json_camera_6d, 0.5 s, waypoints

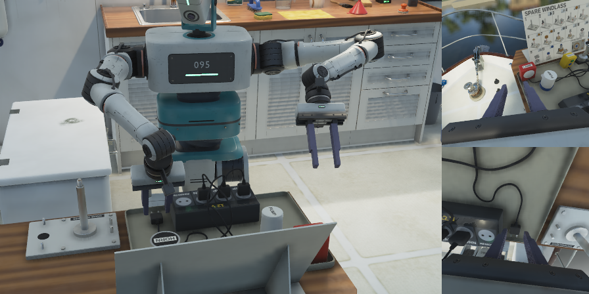R -171 163 1498, -11 65 75, -97 9 -21, 45. L 274 40 1466, 4 91 -41, -100 2 -6, 46. Base. Camera 860, 1 -90 -43
{"right": {"position": [-0.171, 0.163, 1.498], "rotation": [0.204, 0.757, -0.621, -0.973, 0.086, -0.214], "gripper": 0.045}, "left": {"position": [0.274, 0.040, 1.466], "rotation": [0.053, -0.410, -0.910, -0.998, 0.016, -0.065], "gripper": 0.046}, "base": [0.000, 0.000, 0.000]}

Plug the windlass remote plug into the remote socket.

{"right": {"position": [-0.174, 0.192, 1.524], "rotation": [0.201, 0.799, -0.566, -0.972, 0.091, -0.218], "gripper": 0.043}, "left": {"position": [0.274, 0.040, 1.465], "rotation": [0.052, -0.411, -0.910, -0.998, 0.015, -0.064], "gripper": 0.046}, "base": [0.000, 0.000, 0.000]}
